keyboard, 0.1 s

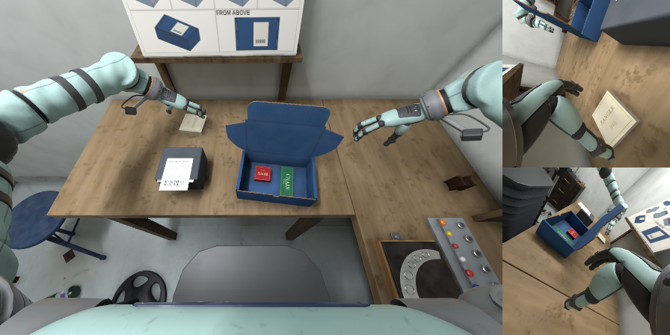R 326 378 302, -8 100 1, -98 -8 18, 70, tips 13 -2 105, 18 80 105, 3 81 105. L -223 441 465, 4 94 34, -99 0 13, 81, tips 13 20 98, 18 -99 98, 4 -100 100. Base. Head 0 52. Camera 516, 0 87 50, 100 0 0

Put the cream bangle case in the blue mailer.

R> x1 L> d1 f4 w1 thumb 0 -2 1 index 0 -1 -1 middle 0 -1 -1
